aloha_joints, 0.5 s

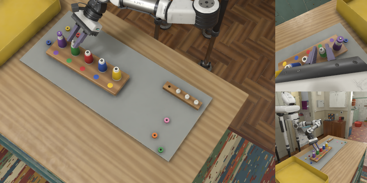R joints -15 97 94 115 133 66 -77, 707 -399 113, 61 -44 -66, -58 -81 0, 28. Torso joints 597. Camera 1439 16 1319, -44 -10 -90, -24 97 1
[-0.259, 1.693, 1.641, 2.003, 2.317, 1.151, -1.347, 0.26, 0.597]

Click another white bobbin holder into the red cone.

[-0.312, 1.728, 1.588, 2.074, 2.268, 1.193, -1.356, 0.26, 0.597]
